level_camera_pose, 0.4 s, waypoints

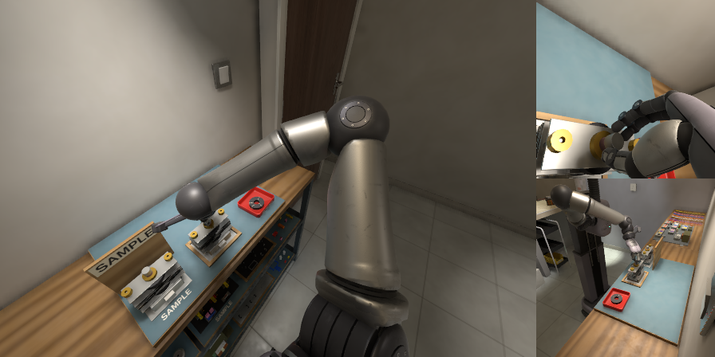R -172 448 328, 0 100 0, -28 0 96, 18, tips 13 25 104, 20 55 105, 6 56 105, -8 36 47. Base. Camera 584, 0 67 74, 100 0 0
R457612332500600500472500596018t500500500i500500500m500500500r500500500 B500500500

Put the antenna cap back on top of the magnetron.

R457610332500600500472500596021t500497500i500501500m500501500r500498508
